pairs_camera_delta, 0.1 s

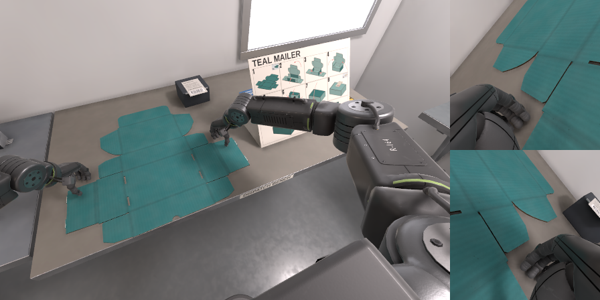R -16 -37 767, 5 70 72, -69 -49 53, 45, tips 13 11 104, 17 70 106, 3 68 105, -10 68 102, -23 70 92. L -438 108 641, 1 71 70, 8 70 -71, 45, tips 13 -12 104, 17 -69 106, 3 -68 106, -10 -68 102, -23 -70 92. Base. Camera 570, 0 -65 -76

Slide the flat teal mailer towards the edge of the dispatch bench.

R: position x=+12 y=+20 z=-18 rotation rx=-0.3 ry=+0.2 rz=-0.2 grip=-1 thumb thumb_x=+0 thumb_y=+1 thumb_z=+0 index index_x=+0 index_y=-1 index_z=+0 middle middle_x=+0 middle_y=+0 middle_z=+0 ring ring_x=+0 ring_y=+1 ring_z=+0 little little_x=+0 little_y=+0 little_z=+0 | L: position x=+11 y=+19 z=-16 rotation rx=-0.3 ry=+0.1 rz=+0.0 grip=+1 thumb thumb_x=+0 thumb_y=+0 thumb_z=+0 index index_x=+0 index_y=-1 index_z=+0 middle middle_x=+0 middle_y=+0 middle_z=-1 ring ring_x=+0 ring_y=+0 ring_z=+0 little little_x=+0 little_y=-1 little_z=+0 | base forward=+0 left=+0 turn_left=+0.0
